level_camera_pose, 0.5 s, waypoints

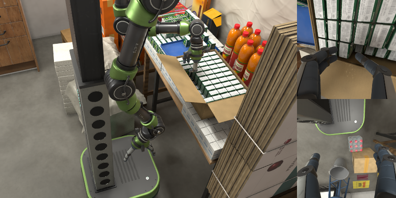R 20 1276 817, 0 100 0, 95 0 33, 126, tips 0 -75 146, 12 74 147, -12 74 147. L 265 992 1202, -11 95 30, 32 32 -89, 42, tips 0 30 145, 12 -29 146, -12 -29 146. Base. Camera 1976, 4 72 69, 100 -5 0
R505819454500600500595500533126t500500500i500500500m500500500 L566748551489595530532532411042t500500500i500500500m500500500 B500500500

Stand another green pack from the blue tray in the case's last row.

L570741567506593536490536407048t500503500i500498500m500498500
